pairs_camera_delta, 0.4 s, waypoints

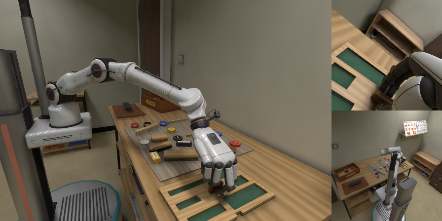R 170 249 564, -2 96 26, 46 24 -86, 24, tips 22 44 176, 34 89 177, 9 89 178, -14 57 90, -31 56 80. Base. Camera 440, 1 -96 -29

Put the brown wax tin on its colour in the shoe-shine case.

position x=+1 y=-4 z=-1 grip=-1 thumb thumb_x=+0 thumb_y=-1 thumb_z=+0 index index_x=-1 index_y=+0 index_z=+1 middle middle_x=+0 middle_y=+0 middle_z=+0 ring ring_x=+0 ring_y=+0 ring_z=+3 little little_x=+1 little_y=+0 little_z=+3
